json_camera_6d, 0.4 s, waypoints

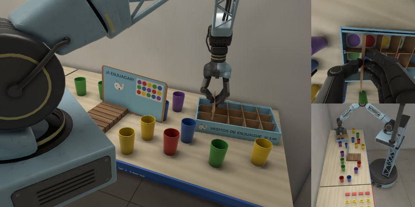R 263 -21 1045, 4 89 46, 97 7 -21, 0, tips 0 -12 175, 30 10 178, 0 10 177, -30 9 178. Base. Camera 584, 5 -87 -49
{"arm": {"position": [0.263, -0.021, 1.045], "rotation": [0.220, -0.452, 0.864, 0.975, 0.070, -0.212], "gripper": 0.000, "thumb": [0.000, -0.012, 0.175], "index": [0.030, 0.010, 0.178], "middle": [0.000, 0.010, 0.177], "ring": [-0.030, 0.009, 0.178]}, "base": [0.000, 0.000, 0.000]}

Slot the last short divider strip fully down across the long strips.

{"arm": {"position": [0.262, -0.010, 1.051], "rotation": [0.220, -0.454, 0.864, 0.975, 0.069, -0.212], "gripper": 0.000, "thumb": [0.000, -0.002, 0.171], "index": [0.030, 0.003, 0.175], "middle": [0.000, 0.005, 0.176], "ring": [-0.030, 0.002, 0.175]}, "base": [0.000, 0.000, 0.000]}
